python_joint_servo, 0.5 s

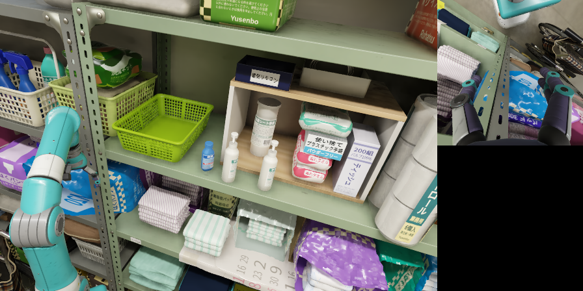R joints 20 -8 74 -57 144 -156, 275 -76 1304, 5 -2 -100, 19 98 -1, 91, tips 0 -53 123, 10 52 124, -10 52 124. Torso joints 582. Camera -474 -115 1890, 74 -43 -52, -45 -89 10
arm.servo_j([0.342, -0.142, 1.290, -1.000, 2.521, -2.725])
arm.gripper.move(0.091)
arm.move_thumb(0.000, -0.053, 0.123)
arm.move_index(0.010, 0.052, 0.124)
arm.move_middle(-0.010, 0.052, 0.124)
torso.move(0.582)

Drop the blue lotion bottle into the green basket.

arm.servo_j([0.547, -0.259, 1.301, -0.887, 2.375, -2.177])
arm.gripper.move(0.061)
arm.move_thumb(0.000, -0.041, 0.122)
arm.move_index(0.010, 0.034, 0.123)
arm.move_middle(-0.010, 0.034, 0.123)
